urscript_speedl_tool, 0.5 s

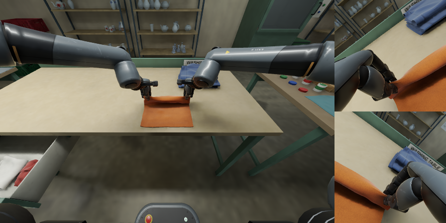R 103 367 488, -9 99 9, 0 -9 100, 0, tips 15 34 124, 24 49 124, 6 52 126, -13 47 121. L -102 365 480, 8 99 11, 0 11 -99, 1, tips 16 -34 124, 24 -51 125, 6 -51 126, -13 -48 121. Base. Head 0 45. Camera 1238, 0 71 71, 100 0 0

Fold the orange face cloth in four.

speedl(in_tool([0.001, -0.050, -0.014, -0.09, -0.01, -0.01]), a=5) # right
rq_move(255) # right
set_thumb([0.000, 0.000, 0.000]) # right
set_index([0.000, 0.000, 0.000]) # right
set_middle([0.000, 0.000, 0.000]) # right
set_ring([0.000, 0.000, 0.000]) # right
speedl(in_tool([0.003, 0.047, -0.014, 0.08, 0.00, 0.00]), a=5) # left
rq_move(255) # left
set_thumb([0.000, -0.002, -0.001]) # left
set_index([0.000, 0.000, 0.000]) # left
set_middle([0.000, 0.000, 0.000]) # left
set_ring([0.000, 0.000, 0.000]) # left
set_base([0.000, 0.000, 0.000])
set_head([0.00, 0.00])
